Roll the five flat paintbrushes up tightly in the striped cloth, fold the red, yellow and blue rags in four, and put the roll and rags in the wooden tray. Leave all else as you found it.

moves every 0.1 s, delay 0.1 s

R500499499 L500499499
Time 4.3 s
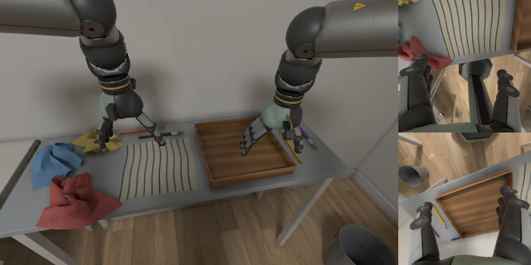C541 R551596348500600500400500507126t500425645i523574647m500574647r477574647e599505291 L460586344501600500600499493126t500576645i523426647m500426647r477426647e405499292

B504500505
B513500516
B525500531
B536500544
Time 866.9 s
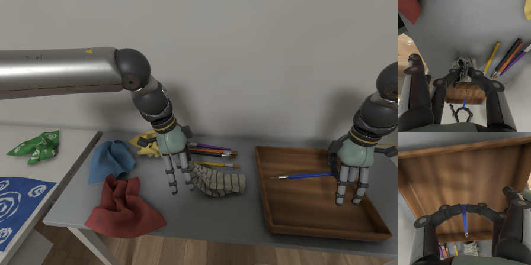C541 R601618340502600500491500400003t500487628i523577645m500508630r477587641e629522275 L494609344531595498508499600000t500513646i523414642m500496648r477423645e405529312

R504508501500501497500 L502474498500500507500
R504508501500501497500 L502474497501499506500
R504508501500501497500 L502473497501499506500e518473495
R504508501500501497500 L501474497501500506500e520468492
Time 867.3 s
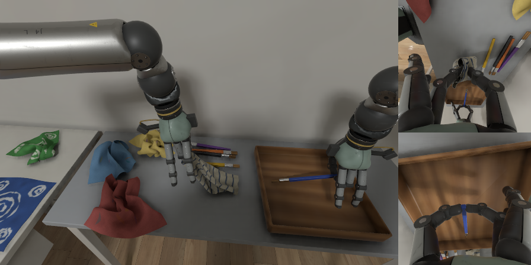C541 R603622341506600500490500401003t500487628i523577645m500508630r477587641e628523277 L495599343523597499507500600000t500513646i523414642m500496648r477423645e411521311

R504508501500501497500 L502475497500500505500e519469490
R505509501500501497500 L502475497500500503500e516473489
R504509501500501497500 L502475498500500502500e513478490
R503508501500501497500 L502474498500500502500e514479489
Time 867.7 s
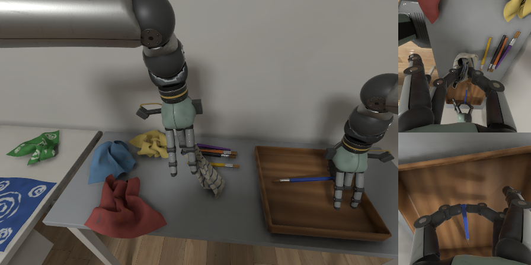C541 R606626342510599499488501401003t500487629i523577645m500508630r477587641e627525280 L496588342516599499507500600000t500513646i523414642m500496648r477423645e418508307

R502508501500501498500 L503474498500500503500e515478487
R502509500500501498500e499509507 L503475498e515480488
R501510499e501512506 L503475497501500502500e515480487
R500509499e501511504 L502475498501500503500e516480485
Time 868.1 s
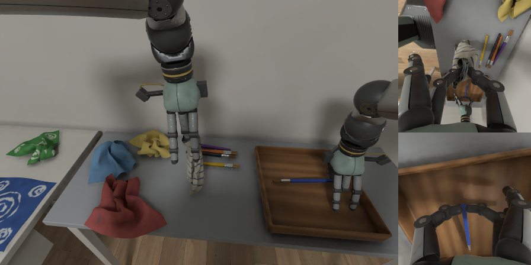C541 R607630343514599499487501401003t500487628i523577645m500508630r477587641e626527282 L497577342513599499508500600000t500513646i523414642m500496648r477423645e424498301

R500508499 L502477498e515484487
R499507499 L501480498500500502500
R499505499 L500486498
R499503500 L500492499
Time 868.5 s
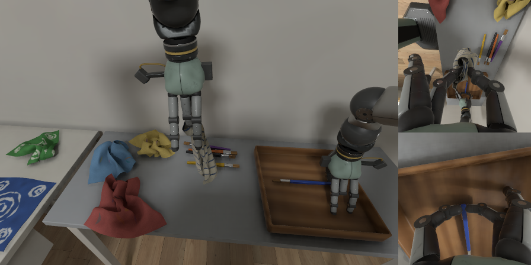C541 R607634343514599499487500401003t500487628i523577645m500508630r477588641e627530283 L499567341509600500508500600000t500513646i523414642m500496648r477423645e430491296

hold
hold
L499499499
hold
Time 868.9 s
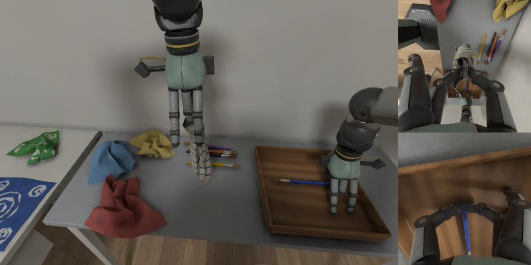C541 R607635343513599498487500401003t500487628i523578644m500508630r477589640e626531284 L499565341509600500508500600000t500513646i523414642m500496648r477423645e431490295

hold
hold
hold
R499499499500500500500
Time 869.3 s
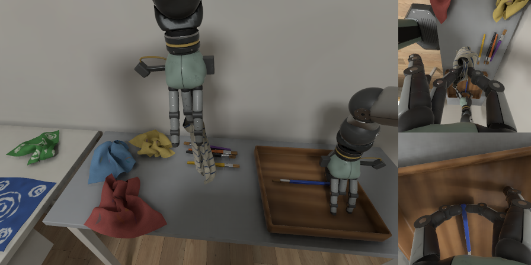C541 R607635343513599498487499401003t500487628i523578644m500508630r477589640e626531284 L499565341509600500508500600000t500513646i523414642m500496648r477423645e431490295

hold
hold
hold
hold
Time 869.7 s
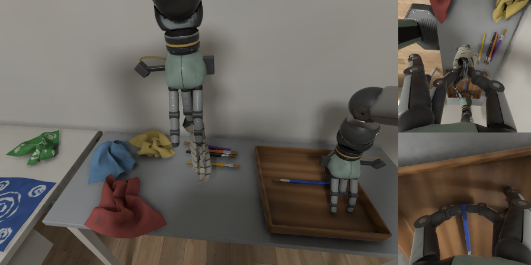C541 R607635343513599497487499401003t500487628i523578644m500508630r477589640e626531284 L499565341509600500508500600000t500513646i523414642m500496648r477423645e431490295

R499499499500500500500
hold
hold
hold
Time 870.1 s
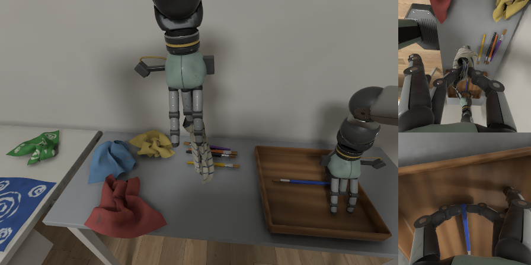C541 R607634343512599497487498401003t500487628i523578644m500508630r477588641e626531284 L499565341509600500508500600000t500513646i523414642m500496648r477423645e431490295

Rt500506497m500490495r500502499
Rt500501499m500497499r500501500
Rt500499500m500499500
Rm500500499r500499501
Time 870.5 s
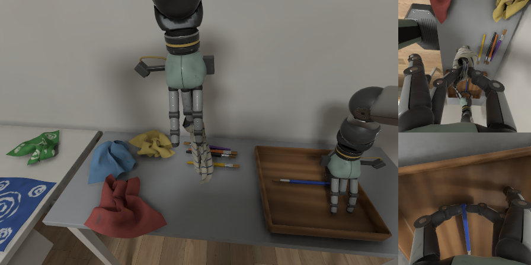C541 R607634343512599497487498401004t500487629i523578644m500508630r477589640e626531284 L499565341509600500508500600000t500513646i523414642m500496648r477423645e431490295

Rt500499499m500501499
hold
Rt500496500i500503499m500504500r500501499
Rt500492500i500511495m500510500r500507495
